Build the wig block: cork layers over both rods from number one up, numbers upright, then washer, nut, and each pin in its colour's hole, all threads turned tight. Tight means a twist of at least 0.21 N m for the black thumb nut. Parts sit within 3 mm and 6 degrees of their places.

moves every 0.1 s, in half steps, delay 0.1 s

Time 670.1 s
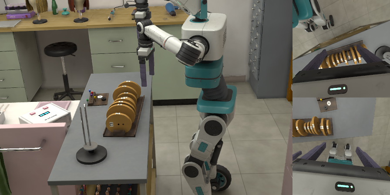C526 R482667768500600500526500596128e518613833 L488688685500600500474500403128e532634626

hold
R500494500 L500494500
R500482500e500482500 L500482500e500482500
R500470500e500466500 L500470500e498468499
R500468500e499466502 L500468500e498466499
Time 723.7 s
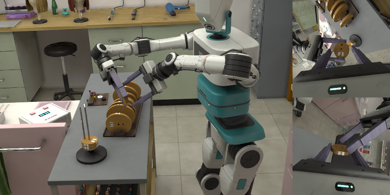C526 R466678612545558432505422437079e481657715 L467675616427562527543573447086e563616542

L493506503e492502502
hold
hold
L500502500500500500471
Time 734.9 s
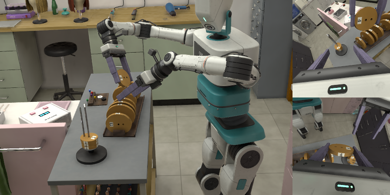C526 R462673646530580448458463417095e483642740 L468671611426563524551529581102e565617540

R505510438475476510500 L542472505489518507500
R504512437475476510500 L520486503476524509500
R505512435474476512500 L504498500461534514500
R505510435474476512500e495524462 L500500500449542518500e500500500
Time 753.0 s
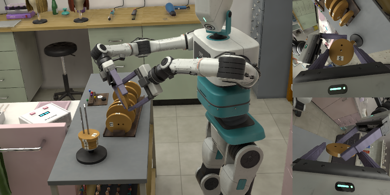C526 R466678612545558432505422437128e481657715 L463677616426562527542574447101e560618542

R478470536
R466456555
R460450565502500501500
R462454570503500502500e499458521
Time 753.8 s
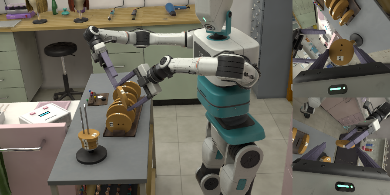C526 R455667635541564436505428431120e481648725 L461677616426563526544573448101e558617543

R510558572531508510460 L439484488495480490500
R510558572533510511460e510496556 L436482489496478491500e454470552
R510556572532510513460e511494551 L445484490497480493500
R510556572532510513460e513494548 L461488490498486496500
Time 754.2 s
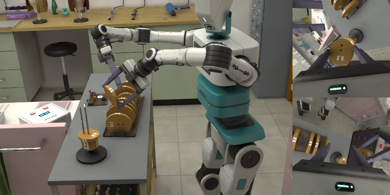C526 R457679651531582451505447415080e482648738 L449674614429569514557568453101e549611553

R510556572532510513461e513494543 L480494495509482496500
R510554572532510513500e516494543 L492496498528468496500
R512554573530512512500 L498498499545454495500
R510552572529512513500 L500500500558442493500
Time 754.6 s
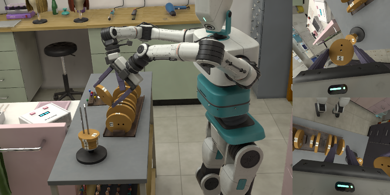C526 R458692667518594470502469405027e485647749 L443672612430571508566569470101e545610557

R508552571531512514500 L500500500564436492500e496502495
R510552572531512514500 L500500500565434493500
R509542562525510513500 L500500500565434493500
R506530544518506509500 L500500500565436493500
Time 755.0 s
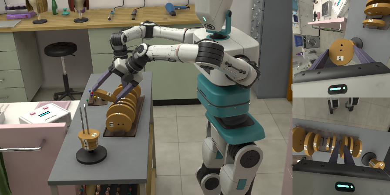C526 R460702681506599489495489401019e488647757 L443672612430571508570566528101e544611556

R501516524511504505500 L500500500566436491500e499506497
L500502500566434491500
L500498500561438493500
R501500498 L500500500551446494500
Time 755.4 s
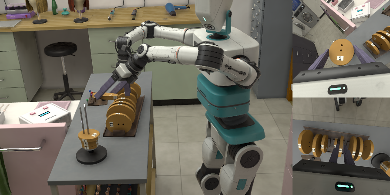C526 R461708690500600500491500400019e489648759 L443672612430571508538528588101e544613555

L500500500536464494500
L500500500517484499500
R500500500 L500500500504496500500
hold
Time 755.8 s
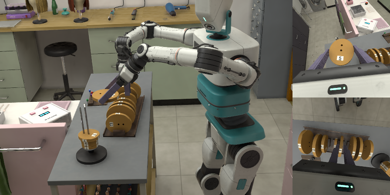C526 R461708689500600500491500400019e489648759 L443672612430571508511500599101e543615554

hold
R500502500 L485498498
R500506500 L467498496498500499500
R500512500 L440500494495500497500e467502531
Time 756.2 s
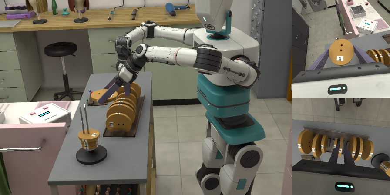C526 R461708689500600500491500400019e489648759 L441672612430571508511500599101e542615555

R500518500 L421502491495500497500e455506543
R500526500 L421504491494500499500
R500532500 L433506491496500500500
R500534500 L456512494497500501500
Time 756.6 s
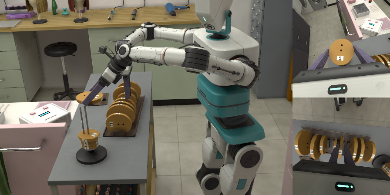C526 R461713689500600500491500400019e489649759 L425673610432573505511504599101e533617563

R502536501 L480518497
R500528500 L494520499
R500516500500500500481 L500520500
R500506500 L500518500
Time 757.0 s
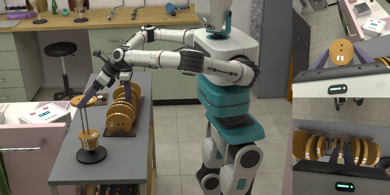C526 R461720690500600500491500400019e489653759 L420676609432573504511505599101e529620566

R500502500 L500512500
R500502500
hold
hold
hold
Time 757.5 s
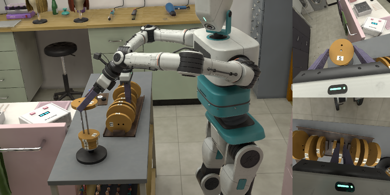C526 R461720689500600500491500400014e489653759 L421679609432573504511505599101e529621565

hold
hold
hold
L499498502
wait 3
R500484500 L499506502
R500462500 L499512502
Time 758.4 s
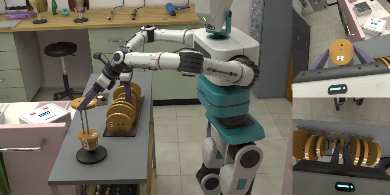C526 R461720689500600500491500400014e489653759 L420679609432573504511505599101e529621566

R498430499 L499524502
R500406500e501456498 L499536502
R500396500e500452493 L502552501506500501500
R501398498498500499500e498458487 L502570501510500504500
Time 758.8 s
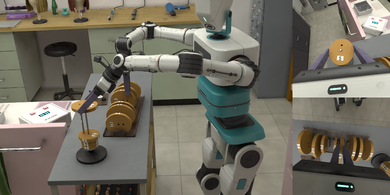C526 R461709689500600500491500400014e489647759 L420682609431573504511505599101e528623565

R507410485496502495500e498462485 L500584500508500502500
R514426473493504493500 L500592500
R523450455486506489500 L500588500
R532470437479508485500 L502578501e484534507
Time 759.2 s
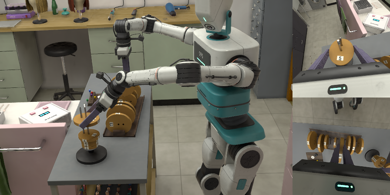C526 R463686687503600497489497401014e489639756 L420701609430571508511500599101e526631563

R537486424477512481500 L502554501e490522505
R541494417475514480500 L502530501e492514505
R542496416473514479500 L502516501
R541494422472512480500 L500506500500500500516
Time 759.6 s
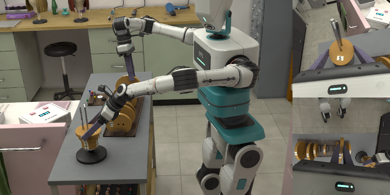C526 R471682670515597479480483404014e487640751 L420713609430571507511500599101e524636564

R530494439479510485500
R520496460488510488500e498506496
R510498480501530484500e502494504
R503500495511554479500 L503498499
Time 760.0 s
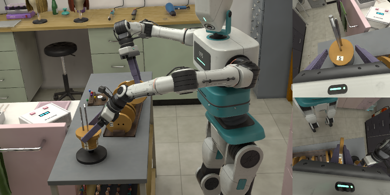C526 R478681657525590464469472409014e485643749 L420714610430571507511500599117e524637564

R499500502518570471500 L513486498
R499500502522582464500 L528470496
R500500500525588464500e505478503 L549450493
R500500500525588464500 L566432491
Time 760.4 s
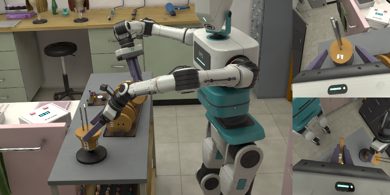C526 R479681656525589462424494436014e486641750 L424711609430571507511500599117e526635562

R500498500523588463500 L573424491
R500498500523588463500e505476503 L573430491e557450465
R499500502525588464500 L556446492
R500500500525588464500 L538464495497504498511
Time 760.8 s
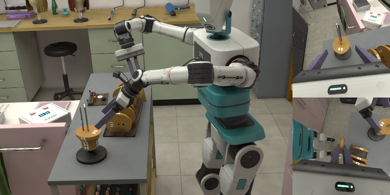C526 R479681656525589462404526499014e487636751 L439695608430571507511500599117e538625553

R498500499523588463500e506480501 L517484499478522501500
R500500500524588461500 L506496499460540504500
R499500502524590461500e509474501 L500500500445556506500
R500500500523588463500 L499500502436566508500
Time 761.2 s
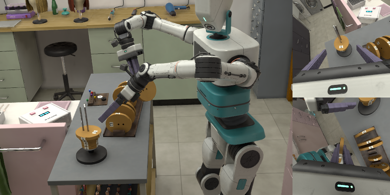C526 R479681656524589463430543557014e489632751 L444690607430571507522512597127e542620551

R500498500523588463500 L500500500434568509500e502490504
R502500501525588464500 L500500500432568508500e499496502
R500500500525588464500 L500500500432568508500e498502499
R500500500523588463500 L500500500435568507500
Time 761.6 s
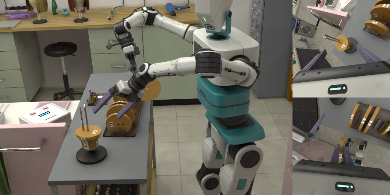C526 R479681656524589463505537593014e491626751 L444690607430571507564557551128e542617553

R500500500523588463500 L500500500442560507500e501504498
R500500500523586463500e510472495 L502496501451550507500
R500500500520578468500 L512486500469534504500
R499498497517564473500 L521466504485520502500
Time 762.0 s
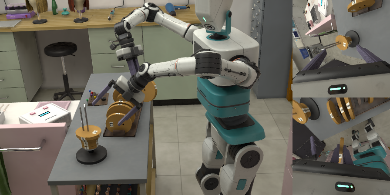C526 R479681656525589463570510571014e493620750 L444690607430571508570570490128e543617553

R494498487507538481500 L538442507488520504500
R485496472495514485500 L553422509487528506500
R474496451484508483500 L562420510484532507500
R461494434478510479500 L568428511484532507500
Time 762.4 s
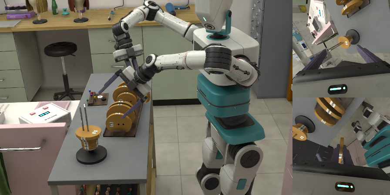C526 R477680653528587460589493545014e492620747 L452678609429570513564570468128e552612549

R456492426477510476500e461566453 L577450512484532507500
R456490423475510475500e460584450 L583470514484530507500
R456492423475510475500e468584445 L568486511487522506500
R459492430477510476500e477574441 L547494508492514505500
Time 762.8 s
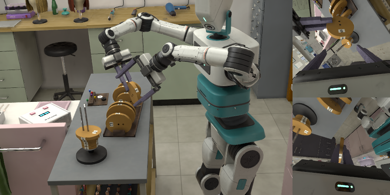C526 R468678637539573444590483541014e484633737 L469666611429568521549568445128e568612543

R467494447483510482500e486558454 L523500505497508501500
R477494465487506490500e494538471
R489496484493504496500e497518486 L502500501
hold
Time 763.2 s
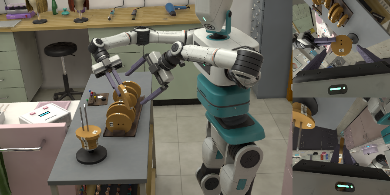C526 R461677626545560433589476538014e481646726 L475665612429567523543567440128e572613540

R500500500
hold
hold
hold
L493506503
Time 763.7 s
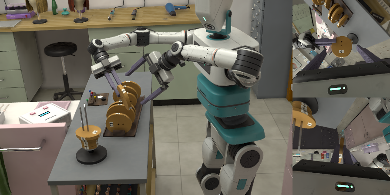C526 R461677624544558432589476538014e481647726 L476665612430567523544567440128e572613540

L485514505
L474526508
L465536511499500502500
L459540513
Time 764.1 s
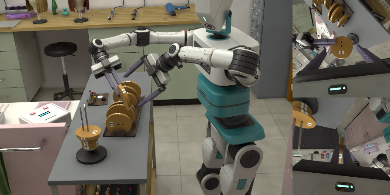C526 R461677624544558432589476538014e481647726 L472668614430567523544567440128e568613541

L461536514e457498520
L472526511
L484516507
L493508500
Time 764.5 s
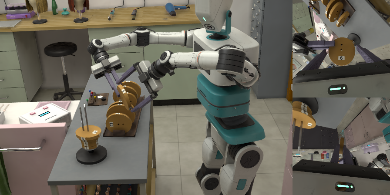C526 R461677625544558432589476538014e481647726 L464676616429567523543567440128e559613545

L498502499
hold
L500498500499500502471
L500500500
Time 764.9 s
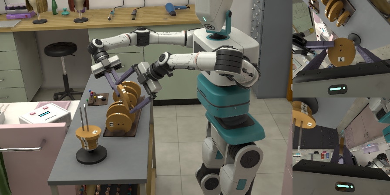C526 R461677624544558432589476538014e481647726 L463677616429567523543567440128e558613545

L500502500500500500500
hold
hold
hold
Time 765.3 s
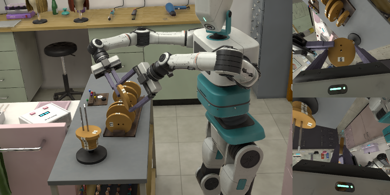C526 R461677625545558432589476538014e481647726 L463677616429566523543567439112e558613545

hold
hold
R500500500500500500534
hold
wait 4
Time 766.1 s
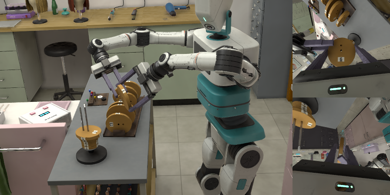C526 R461677625544558432589476538035e481647726 L463677616429566523543567439112e558613545

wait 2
R498496503
R493490512
R483480527 L494492499501496498500
R477474542502498501500 L485478498505492496500
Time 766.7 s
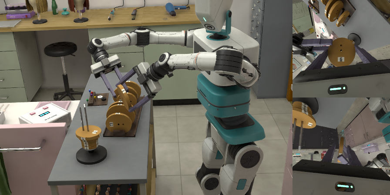C526 R460676626544558432589476538048e481647726 L463677616429566523543567439112e558613545

R479478557503494507472 L470462496509486494500
R484494568505488515500 L451450491512478491500
R492512575506484520500 L442464490514474492500e471480532
R497524581507480523500 L441494492514476492500e463492529
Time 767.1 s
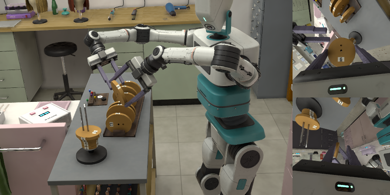C526 R455672638544562435589480541035e481644730 L456670615430569519553568449112e555610549

R500530584508478526500 L450516490513480494500e465504523
R501532583509478527500e514490553 L463520491508486498500
R501530583509478527500 L480514495517480496500
R499530582509478527500 L494504499533464492500
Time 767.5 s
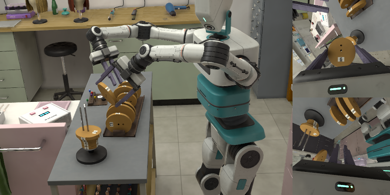C526 R455677654541572444585493553020e483642742 L446671613431571516563569464112e548610554

R498530583510478525500 L499500502551448489500
R500530584510478522500 L499500502562436487500
R498530583510476522500 L501500498569428484500e500500500
R498530583511476523500 L501500498572426483500
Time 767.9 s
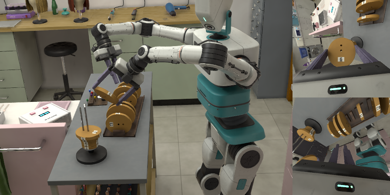C526 R454685675532584456573507568020e487643753 L444672613431571515572567516112e547611554

R500528584512476522500e523492542 L500500500573426484500
R498528583512474519500 L500500500572426486500
R498528583512474519500 L500500500567432487500e500502500
R498530583514474520500 L500500500558442486500
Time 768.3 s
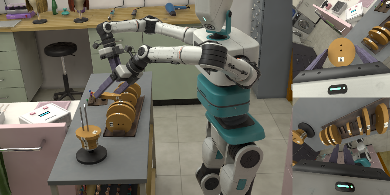C526 R454691691525591468560512579020e493642763 L444672613431571515554537576112e547612554

R500528584515474518500 L500498500541458490500
R500528584516472517500
R498528583514472516500 L500500500503496499500
R496528582514474516500
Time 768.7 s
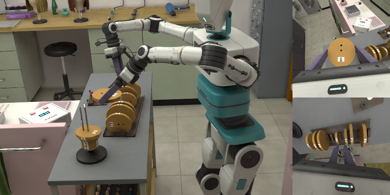C526 R453698712515597483537510592020e499644772 L445672613431571515521501598112e547612553

R498526583516474517500e535502535 L500500500500500500500
R497526581516474517500
R496520568512478515500
R498516548508484510500
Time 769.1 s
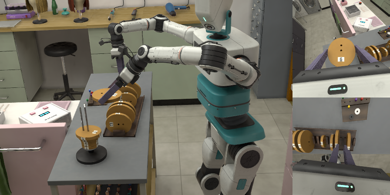C526 R452704731504600496517504599020e507646781 L445672613431571515521500598112e547612553

R499508528506490506500
hold
hold
hold
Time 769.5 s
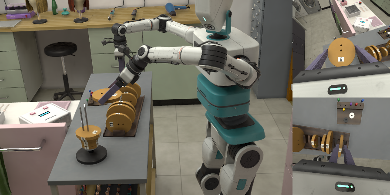C526 R452706738500600500508500600020e511647784 L445672613431571515521500598112e547612553

R500500500
R500502500 L493500500
R500504500 L477500500
R498508499 L453500497498500499500
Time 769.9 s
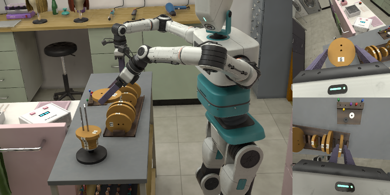C526 R452706738500600500509500600020e511647784 L444672613431571515521500598112e546612554

R498514499 L427500493495500497500
R498522499 L415502490495500497500
R500528500 L417504489494500499500
R500534500 L437508492
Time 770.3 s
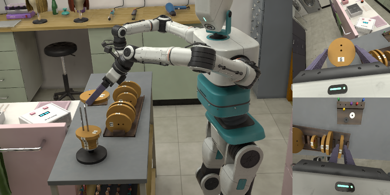C526 R451709738500600500509500600020e510648784 L429672611433573513521502598112e537616560

R500536500 L465514495497498501500
R500532500 L488518497e491502511
R500522500 L498522499
R500512500500500500480 L500518500
